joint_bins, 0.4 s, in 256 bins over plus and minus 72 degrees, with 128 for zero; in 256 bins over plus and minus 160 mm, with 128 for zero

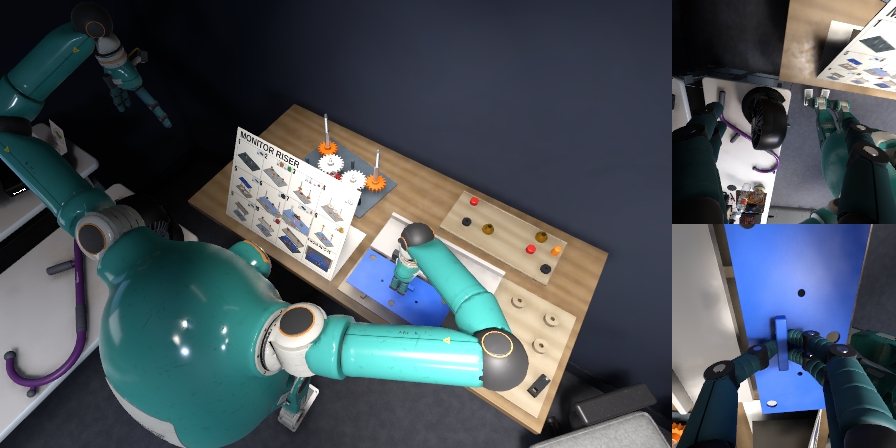R joints 89 97 -86 129 -86 71 57, 350 -334 918, 0 1 -100, -99 11 0, 6, tips 0 -14 144, 12 9 146, -12 9 146. L joints 148 104 -102 104 -61 115 -58, 332 410 1216, -1 -1 -100, 0 -100 1, 126, tips 0 75 145, 12 -74 147, -12 -74 147. Torso joints 466. Base. Camera -91 -404 1876, 46 28 -84, 48 -87 -3

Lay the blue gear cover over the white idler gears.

129 129 129 129 130 130 128 0 128 128 128 128 128 128 128 128 128 128 128 128 128 128 128 128 255 128 128 128 128 128 128 128 128 128 128 128 128 128
